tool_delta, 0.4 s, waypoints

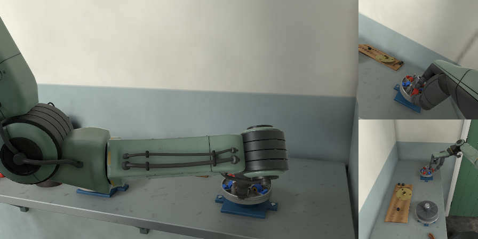R 120 414 715, -8 93 37, 34 -33 88, 10, tips 20 35 149, 21 75 151, 8 54 76, -13 52 67. Base. Camera 493, -2 34 94, 100 5 0

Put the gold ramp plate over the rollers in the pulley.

R500500495500500500502t500499500i499503500m500498509r500497511 B500500500
